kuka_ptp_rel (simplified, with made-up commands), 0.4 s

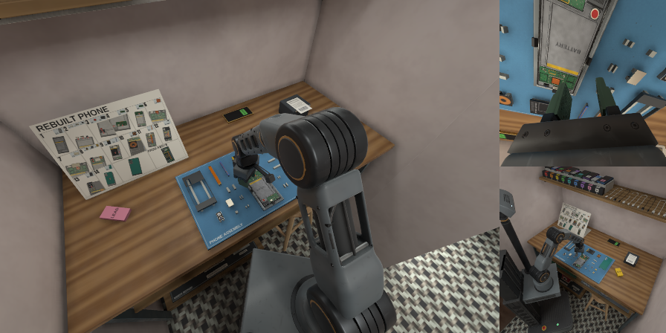R joints -35 32 106 -1 41 -35, 426 260 68, 1 0 -100, -95 32 -1, 42. Torso joints 526. Base. Head 10 53. Camera 13 179 696, 60 10 -80, 17 -99 0

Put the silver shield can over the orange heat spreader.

PTP_REL {A1 -6.32, A2 -2.62, A3 4.81, A4 -0.18, A5 -2.35, A6 -25.25}
